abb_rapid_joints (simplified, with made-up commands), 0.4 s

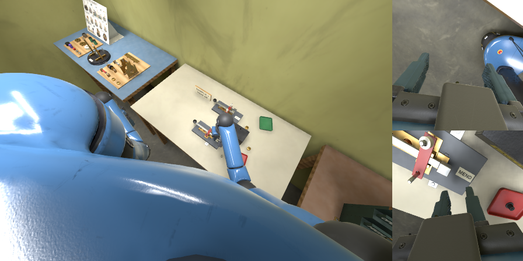R joints -34 10 97 0 -106 11, 426 14 95, 1 1 -100, 39 -92 0, 29. L joints 60 15 95 0 -110 -60, 300 596 123, 0 0 -100, 0 -100 0, 94. Torso joints 801. Base. Camera 87 23 855, 40 16 -90, 38 -93 0
T_ROB_R: MoveAbsJ [-33.6,9.8,96.7,0.1,-106.1,10.6], v10, fine, tool0;
T_ROB_R: g_MoveTo 28.5;
T_ROB_L: MoveAbsJ [60.0,14.8,95.0,0.0,-109.8,-60.0], v10, fine, tool0;
T_ROB_L: g_MoveTo 94.0;
Set_torso [801.0];
Set_base [0.0,0.0,0.0];

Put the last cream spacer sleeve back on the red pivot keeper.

T_ROB_R: MoveAbsJ [-31.7,-3.8,106.1,0.0,-102.1,3.2], v300, fine, tool0;
Set_base [0.1,0.0,0.0];
